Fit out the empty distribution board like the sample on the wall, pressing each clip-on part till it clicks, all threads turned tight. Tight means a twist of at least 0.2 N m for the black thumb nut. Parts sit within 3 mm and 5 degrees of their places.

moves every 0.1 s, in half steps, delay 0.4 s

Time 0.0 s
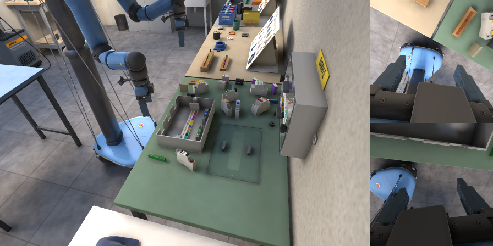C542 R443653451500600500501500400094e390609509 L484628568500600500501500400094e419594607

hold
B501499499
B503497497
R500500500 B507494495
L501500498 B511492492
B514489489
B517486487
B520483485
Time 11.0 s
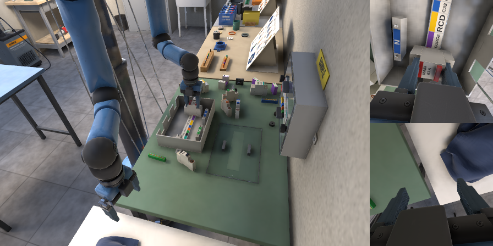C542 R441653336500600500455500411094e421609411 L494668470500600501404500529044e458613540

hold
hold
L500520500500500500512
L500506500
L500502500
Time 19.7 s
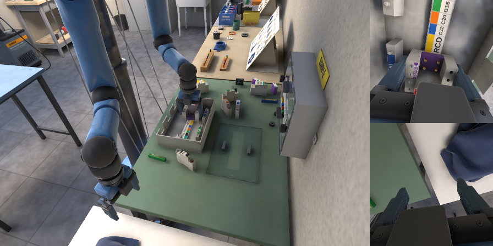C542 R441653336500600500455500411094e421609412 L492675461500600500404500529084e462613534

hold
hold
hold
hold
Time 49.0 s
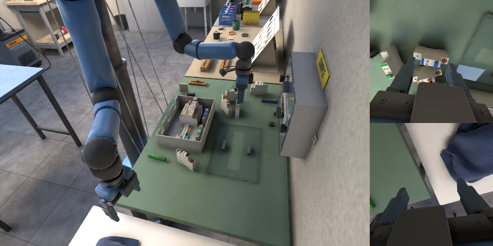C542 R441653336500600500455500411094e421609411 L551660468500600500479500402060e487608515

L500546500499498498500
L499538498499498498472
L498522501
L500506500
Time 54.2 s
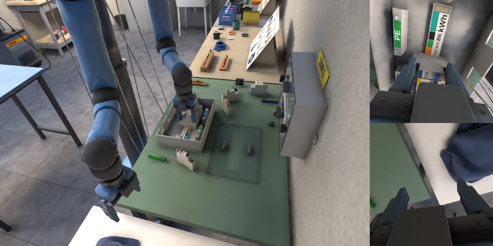C542 R441653336500600500455500411094e421609411 L487669444501600501404500529056e465612521

hold
hold
hold
hold
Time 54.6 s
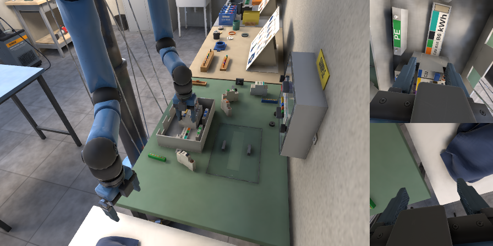C542 R441653336500600500455500411094e421609411 L487669444501600501404500529056e465612521

L501500502
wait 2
L498498501
hold
L500486500
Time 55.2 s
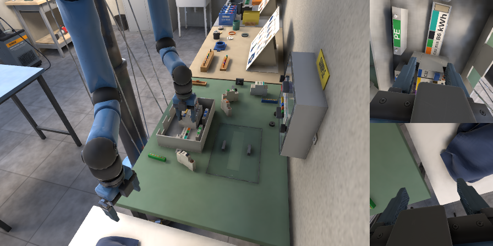C542 R441653336500600500455500411094e421609411 L487669444501600501404500529056e465612521

L502462501500498500500
L515436509500484500504
L534422518500458500500
L551436530500434500500
L566470538500418500500
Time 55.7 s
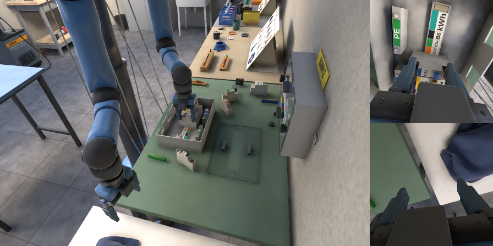C542 R441653336500600500455500411094e421609411 L487666445501600501404500528056e465612521

L575498542500408500500
L577512542500404500500
L575516542500404500500
L575516542500406500500
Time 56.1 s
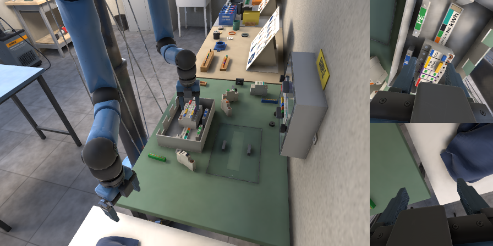C542 R441653336500600500455500411094e420609411 L495652449500600500400500492056e467612522

L575514542500406500500
L575514540499406498500
L573514541501406498500
L573514541502408499500
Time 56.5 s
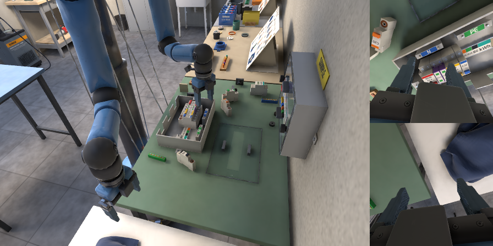C542 R441653336500600500455500411094e421609411 L512655459500600500431500428060e469612524

L563512533500422500500
L544508526499444498500
L527504516499466498500
hold
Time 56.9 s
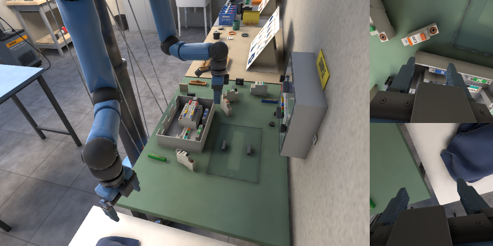C542 R441653336500600500455500411094e421609411 L528658468500600500495500400060e473612523

L500498500502498499500
hold
hold
hold
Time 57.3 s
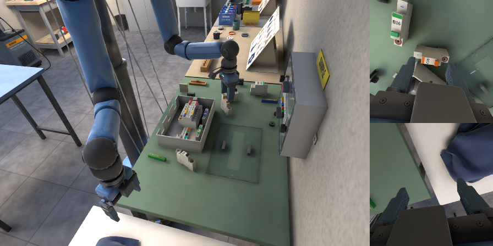C542 R441653336500600500455500411094e421609411 L537660472500600499532499405060e476611523

L500524500
L502548499
L500550500498500501500
L500540500498500501472
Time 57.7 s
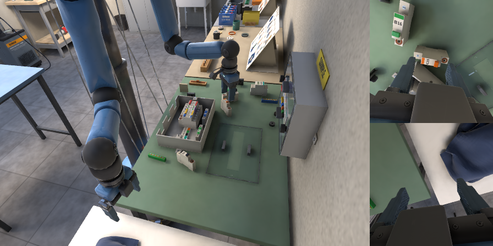C542 R441653336500600500455500411094e421609411 L537659472500600500532500405060e476611522

L500522500
hold
L500500500
hold
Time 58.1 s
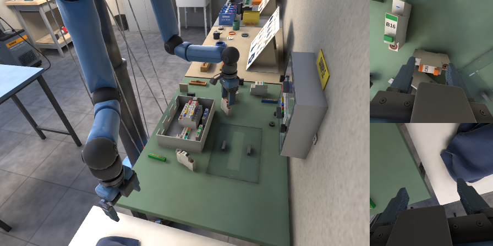C542 R441653336500600500455500411094e421609411 L537668472500600500532500405060e475611523

hold
L500496500
L500476500
L499448498500502500500
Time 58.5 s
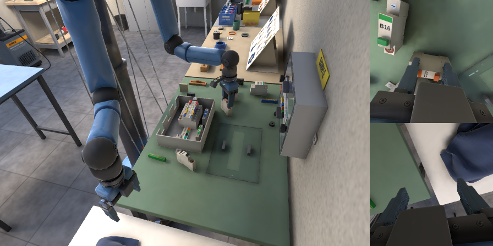C542 R441653336500600500455500411094e421609411 L537670472500600500532500405044e475611523

L493418496500510500500
L480402489500522500500
L458414476499548498500
L438438463499574498500
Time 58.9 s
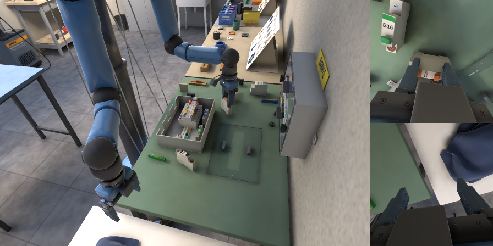C542 R441653336500600500455500411094e421609411 L537665472500600500532500405044e475611523

L426466455499586498500
L423488452499590498500
L423498452500592500500
L423500452500592500500
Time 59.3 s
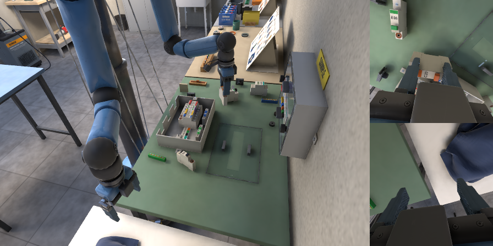C542 R441653336500600500455500411094e421609411 L529647467501600499497499400044e474611521

L423500452500592500500
L426500454500592500500
L428500453500590500500
L428500455500586500500
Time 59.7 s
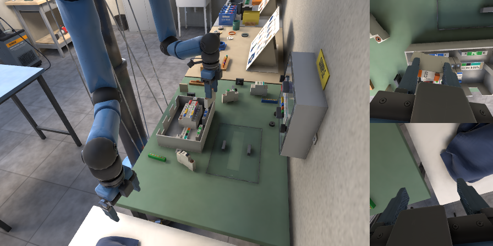C542 R441653336500600500455500411094e421609411 L512646456502600498434500425044e470612521

L433500460502580501500
L443502463502572501500
L455506471502556501500
L468510480500540500500
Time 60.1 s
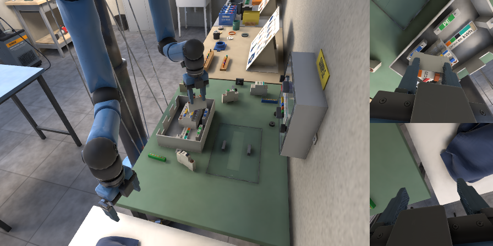C542 R441653336500600500455500411094e421609411 L496646446501600498401501483044e468612518

L483506490498520501500
L495500497500506500500
hold
hold
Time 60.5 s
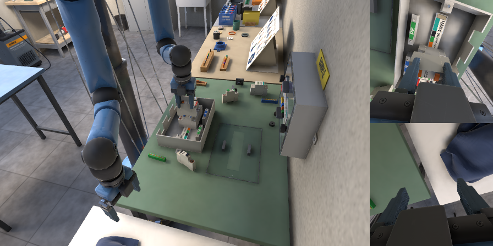C542 R441653336500600500455500411094e421609411 L486647440500600500404500527044e467611514

L501526502
L501554502501498502500
L501566502
L501566502
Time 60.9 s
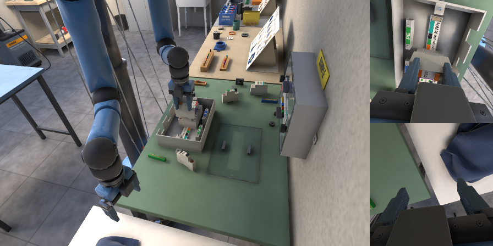C542 R441653336500600500455500411094e421609411 L485648439500600500405500530044e467611514

L501556504
L501540504
L501528502
L501520502
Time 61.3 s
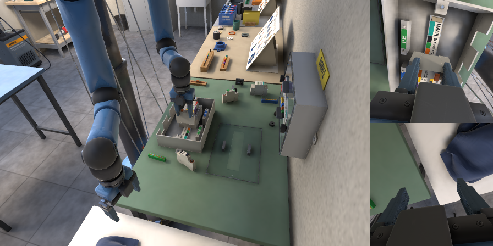C542 R441653336500600500455500411094e421609411 L485661440499600500404499529044e466611517

L500518500
L500524500
L500530500
L500534500
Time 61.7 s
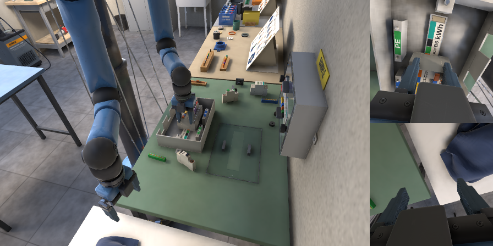C542 R441653336500600500455500411094e421609411 L485668440500600500404500529044e466611517

L501536502
L501534502500500500512
L501518502
L501504502
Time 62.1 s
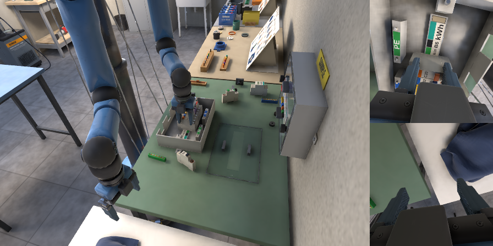C542 R441653336500600500455500411094e421609412 L485669440500600500404500529044e466611517

L501502502
L500496500
hold
hold
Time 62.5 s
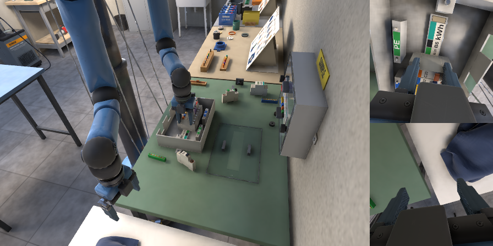C542 R441654336500600500455500411094e420609412 L485669440500600501404500529055e466612517

hold
hold
hold
hold
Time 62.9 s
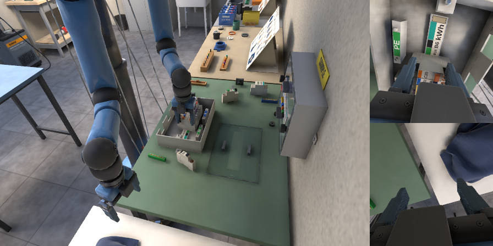C542 R441653336500600500455500411094e421609411 L485669440500600500404500529056e466612517

L502472501
L506444507500498500504
L525428522500494500500
L546426542500488500500
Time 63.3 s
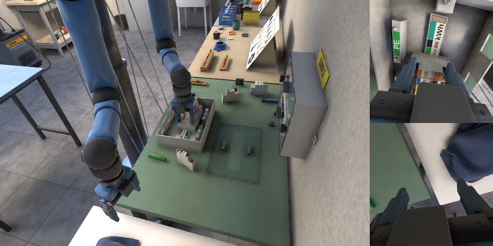C542 R441653336500600500455500411094e421609411 L485669440500600500404500529056e466612518

L568452561500484500500
L582486575500482500500
L589506580500480500500
L590514582502478499500
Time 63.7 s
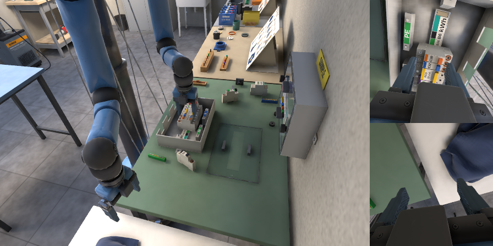C542 R441653336500600500455500411094e420609411 L491654445500600500403500524057e467612519

L590518582502478499500
L589518580502478499500
L589516580501478498500
L589516580499480498500
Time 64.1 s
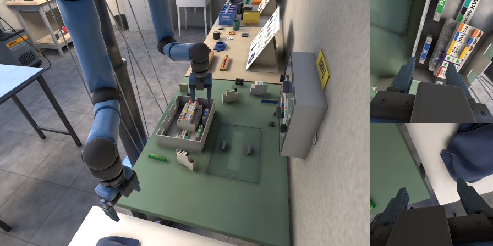C542 R441653336500600500455500411094e421609411 L510654461499600500400499509060e467613526

L589518580500480500500
L584516575502480499500
L567512559501484498500
L544508540501490498500
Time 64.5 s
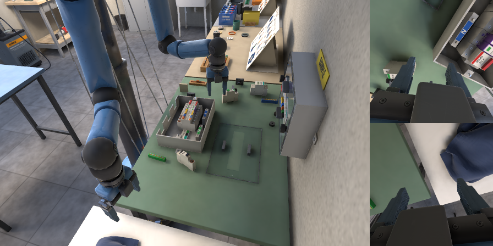C542 R441653336500600500455500411094e420609411 L529657479499600499400499493060e468613528

L522504521
hold
hold
hold
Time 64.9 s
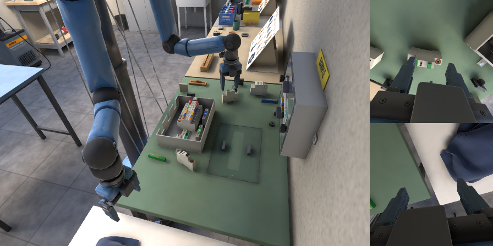C542 R441653336500600500455500411094e421609411 L543660491499600499402499482060e473612528

L500500500500498500500
L500504500
L500524500500500500500
L499544498
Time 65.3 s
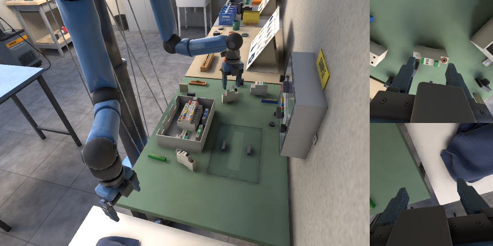C542 R441653336500600500455500411094e421609411 L544660492500600500402500482060e473612528

L499546498
L501538498499500498472
L500522500
L498506501500500500500
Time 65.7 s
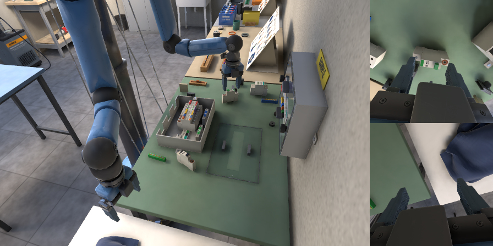C542 R441653336500600500455500411094e421609411 L544665492500600500402500481060e473612528

hold
hold
hold
L502496499
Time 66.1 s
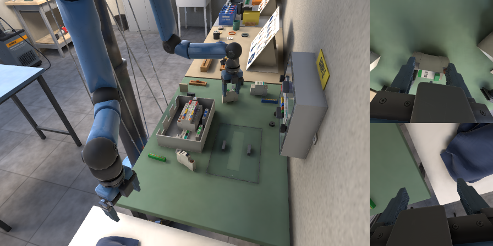C542 R441653336500600500455500411094e421609411 L544670492500600500402500481052e473612528

L502472499
L499444498
L490416492500502500500
L476402479500506500500
L453416457499510498500
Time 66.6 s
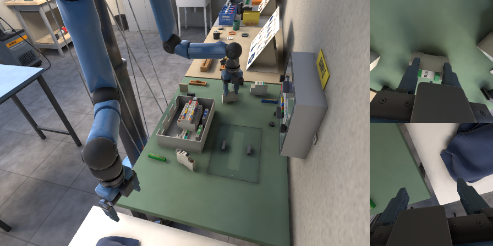C542 R441653336500600500455500411094e421609411 L544670492500600500402500481044e473612528

L431442436497516497500
L418470425498520499500
L412490418498520501500
L411498416499520502500
